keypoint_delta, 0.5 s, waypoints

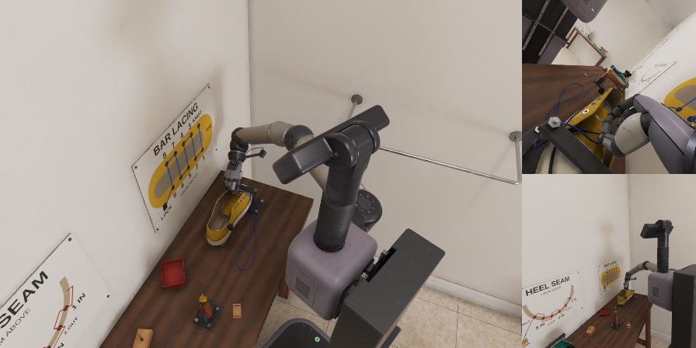R -88 1001 851, 2 94 -35, -34 -32 -88, 0, tips 15 33 90, 16 44 92, 6 38 53, -8 36 47. Base. Camera 1098, 0 73 69, 100 0 0

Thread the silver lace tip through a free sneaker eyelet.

R507507499502499501502499501t500512493i503486489m500500500r500500500 B500500500
